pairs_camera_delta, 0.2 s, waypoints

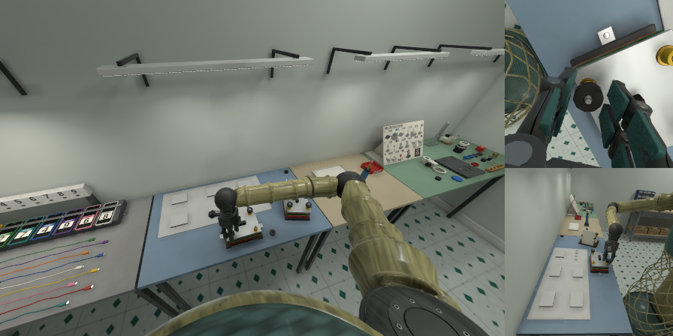R -98 295 775, 0 77 64, 39 -58 71, 38. Base. Camera 830, 0 -77 -64

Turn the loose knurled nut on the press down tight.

position x=-1 y=+0 z=+0 rotation rx=+0.0 ry=+8.1 rz=+6.7 grip=-20 | base forward=+0 left=+0 turn_left=+0.0
